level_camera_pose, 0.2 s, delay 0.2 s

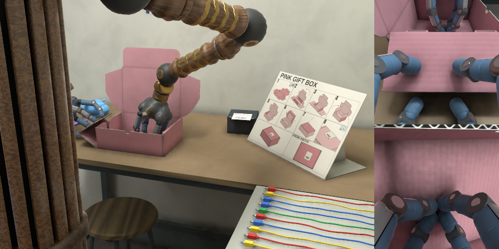R -166 604 1612, -33 94 10, -39 -23 89, 8, tips 0 -12 176, 16 0 179, 0 16 179, -13 1 177. L -383 569 1716, 89 33 -31, -1 -67 -74, 67, tips 0 43 179, 43 1 178, -1 -44 179, -44 -2 180. Base. Camera 626, 0 32 95, 100 1 0
R458651653467594510461477589008t500500500i500500500m500500500r500500500 L404642679589533469499433426067t500500500i500500500m500500500r500500500 B500500500

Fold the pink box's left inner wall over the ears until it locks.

R458653653467594511461476589023t500485507r489495505 L411635677583547470508437422065t500501500i499498502m501501500r501502499
